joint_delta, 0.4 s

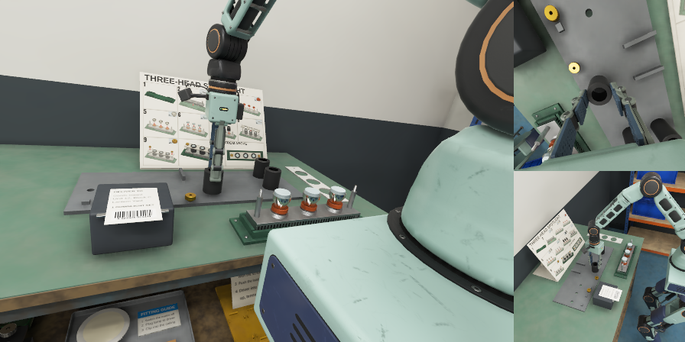R joints 1 39 12 101 -12 41 -63, 531 69 75, 0 -1 -100, 99 -17 0, 47. Torso joints 363. Base. Camera -36 254 291, 83 -45 -33, -42 -90 15

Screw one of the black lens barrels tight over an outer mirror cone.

R539416531496519592437493 B500500500
